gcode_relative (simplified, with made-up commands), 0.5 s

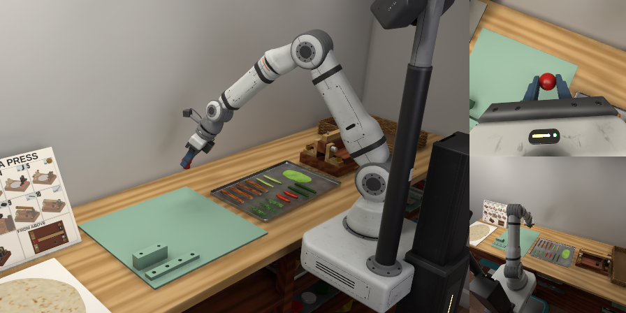R 657 211 168, 44 24 -86, 46 -89 -1, 32. Base. Camera -612 1223 890, 66 -64 -40, -69 -73 4

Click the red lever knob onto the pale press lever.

G91 G1 X-22.7 Y-136.4 Z19.0 A-0.1 B0.1 C-10.8 S0.0
